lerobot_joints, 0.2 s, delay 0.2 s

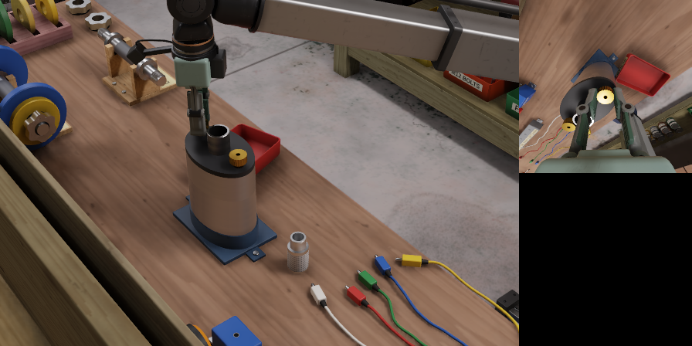R joints 30 106 278 278 0 -106 -167, 898 -487 196, 0 0 -100, -68 -73 0, 27. Torso joints 598. Camera 1491 504 1011, -45 -63 -63, -80 60 -2
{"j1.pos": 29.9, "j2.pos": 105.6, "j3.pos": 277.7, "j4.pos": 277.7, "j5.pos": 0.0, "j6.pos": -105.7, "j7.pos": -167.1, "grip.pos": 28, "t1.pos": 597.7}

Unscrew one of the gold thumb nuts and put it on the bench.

{"j1.pos": 29.9, "j2.pos": 105.6, "j3.pos": 277.7, "j4.pos": 277.7, "j5.pos": 0.0, "j6.pos": -105.7, "j7.pos": -167.4, "grip.pos": 38, "t1.pos": 597.7}
